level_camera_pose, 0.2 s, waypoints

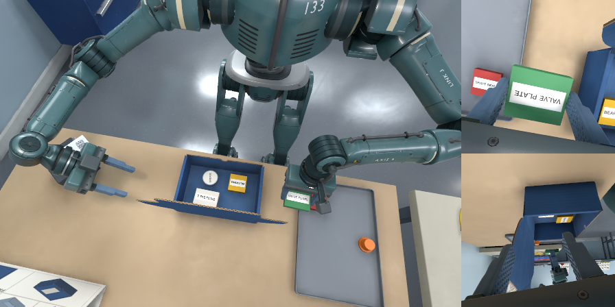R -271 584 186, 75 64 -13, 6 13 99, 60. L 190 634 154, -4 98 -20, -98 1 22, 70. Base. Camera 757, 1 91 41, 100 -1 0
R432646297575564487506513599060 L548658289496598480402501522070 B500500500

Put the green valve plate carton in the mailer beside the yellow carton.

R432646297575565487506513599060 L533658289496598480402500520064
